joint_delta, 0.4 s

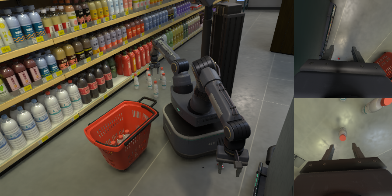R joints 73 51 -24 58 21 54 -15, 114 -763 294, 0 0 -100, -99 -17 0, 58. L joints 36 29 -54 75 22 67 -27, 207 681 482, -1 0 -100, 86 -50 -1, 58. Torso joints 32. Base. Camera 617 1138 1198, -17 -84 -52, -97 25 -8

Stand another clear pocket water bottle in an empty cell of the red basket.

R506531506486505483500500 B500500500
